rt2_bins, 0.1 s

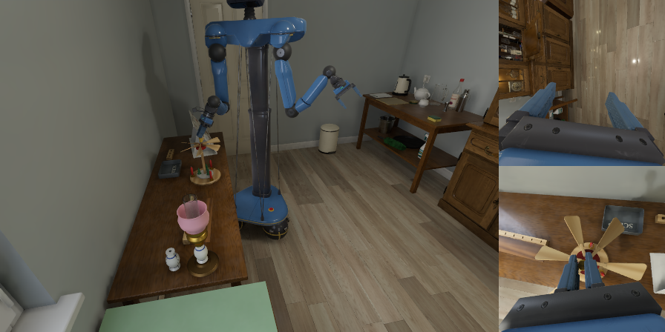R 440 -217 1076, 38 -37 -85, -69 -73 0, 16. L 68 648 1229, -2 68 -74, 17 -72 -67, 94. Base. Camera 1670 575 1668, -81 -31 -50, -33 94 -5

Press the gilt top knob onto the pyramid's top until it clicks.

0 128 127 127 128 128 128 255 128 128 128 128 128 128 0 128 128 128
